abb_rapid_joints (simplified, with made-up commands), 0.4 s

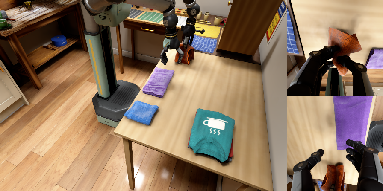R joints 121 39 -125 109 -65 9 -23, 552 -225 931, 16 0 -99, -99 0 -16, 60, tips 0 -40 145, 23 37 147, 0 38 146, -23 38 147. L joints 114 3 -124 79 -62 30 -106, 584 15 915, 0 0 -100, -5 -100 0, 8, tips 0 15 145, 23 -1 146, 0 -10 147, -23 -2 146. Torso joints 677. Base. Camera 731 -1112 1508, -27 66 -70, 92 38 1
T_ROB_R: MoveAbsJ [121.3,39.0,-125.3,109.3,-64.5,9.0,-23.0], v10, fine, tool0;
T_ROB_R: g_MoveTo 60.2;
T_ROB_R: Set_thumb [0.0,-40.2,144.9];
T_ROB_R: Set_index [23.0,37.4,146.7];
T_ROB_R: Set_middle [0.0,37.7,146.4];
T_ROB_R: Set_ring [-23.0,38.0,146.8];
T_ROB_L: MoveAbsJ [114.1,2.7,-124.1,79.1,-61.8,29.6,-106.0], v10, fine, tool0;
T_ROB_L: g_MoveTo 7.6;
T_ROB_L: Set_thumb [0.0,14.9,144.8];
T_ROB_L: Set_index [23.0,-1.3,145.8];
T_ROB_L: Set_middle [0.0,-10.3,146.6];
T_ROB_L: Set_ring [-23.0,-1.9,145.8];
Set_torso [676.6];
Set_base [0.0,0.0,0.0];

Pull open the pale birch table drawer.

T_ROB_R: g_MoveTo 60.1;
T_ROB_R: Set_thumb [0.0,-39.7,144.8];
T_ROB_R: Set_index [23.0,37.7,146.7];
T_ROB_R: Set_middle [0.0,37.5,146.8];
T_ROB_R: Set_ring [-23.0,38.2,146.9];
T_ROB_L: MoveAbsJ [117.2,2.8,-123.2,78.9,-63.9,32.6,-107.0], v100, fine, tool0;
T_ROB_L: g_MoveTo 0.0;
T_ROB_L: Set_thumb [0.0,-4.6,135.5];
T_ROB_L: Set_index [23.0,6.4,142.1];
T_ROB_L: Set_middle [0.0,1.1,142.4];
T_ROB_L: Set_ring [-23.0,5.8,142.2];
Set_base [0.1,-0.1,0.0];
